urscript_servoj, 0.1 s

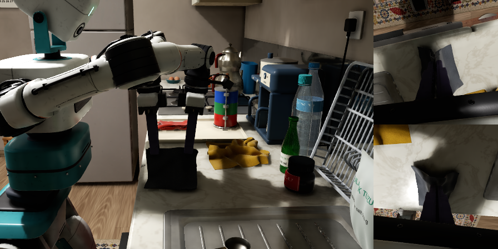R joints 113 21 -104 89 -62 88 68, 443 -70 101, -11 1 -99, -7 -100 -1, 2. L joints 110 3 -90 100 106 -87 92, 347 -67 100, 7 -1 -100, 7 100 -1, 5. Torso joints 334. Base. Camera 389 -973 446, 5 96 -29, 100 -5 0
servoj([1.9772, 0.3712, -1.8071, 1.5484, -1.0854, 1.5388, 1.1841]) # right
rq_move(250) # right
servoj([1.9188, 0.0500, -1.5766, 1.7367, 1.8432, -1.5227, 1.6128]) # left
rq_move(245) # left
set_torso([0.334])
set_base([0.000, 0.000, 0.0000])

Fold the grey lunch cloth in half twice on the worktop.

servoj([2.0096, 0.3865, -1.7976, 1.5470, -1.0576, 1.5640, 1.2310]) # right
rq_move(247) # right
servoj([1.9511, 0.0525, -1.5532, 1.7255, 1.8792, -1.5490, 1.5473]) # left
rq_move(247) # left
set_base([0.000, 0.000, -0.0004])
